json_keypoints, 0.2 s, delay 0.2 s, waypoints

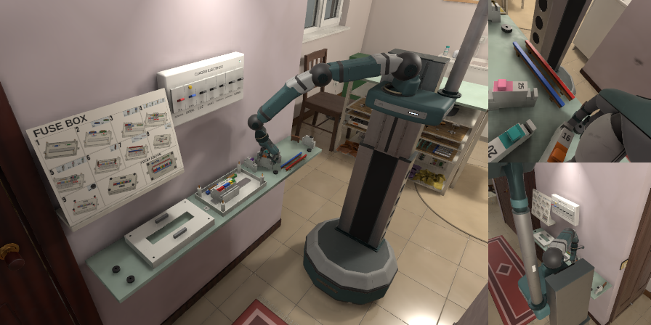R 368 -436 59, -8 -29 -95, -31 92 -25, 39, tips 15 9 124, 15 84 126, 6 44 69. Base. Camera 1466 342 936, -63 -54 -56, -66 75 3
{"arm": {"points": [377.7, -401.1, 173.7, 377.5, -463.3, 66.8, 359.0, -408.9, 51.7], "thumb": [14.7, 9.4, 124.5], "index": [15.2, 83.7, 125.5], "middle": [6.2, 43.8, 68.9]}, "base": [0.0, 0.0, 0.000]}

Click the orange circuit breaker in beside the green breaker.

{"arm": {"points": [376.1, -400.3, 199.5, 375.4, -456.4, 91.1, 361.2, -415.8, 79.4], "thumb": [16.2, 35.4, 121.4], "index": [17.3, 57.6, 121.6], "middle": [6.2, 43.8, 65.0]}, "base": [-0.3, 0.0, 0.000]}
